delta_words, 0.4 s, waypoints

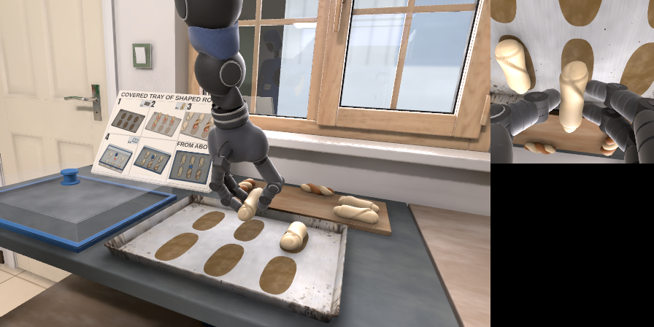R 22 209 544, 23 91 34, -91 8 41, 27, tips 0 -25 176, 15 24 177, -15 23 177. Base. Camera 281, 1 24 97, 100 -5 0

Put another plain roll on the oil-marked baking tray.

R down 27 near 2 tipnear 11 ccw 1 tipleft 10 close 15t500505499i500494498m500496499 B500500500
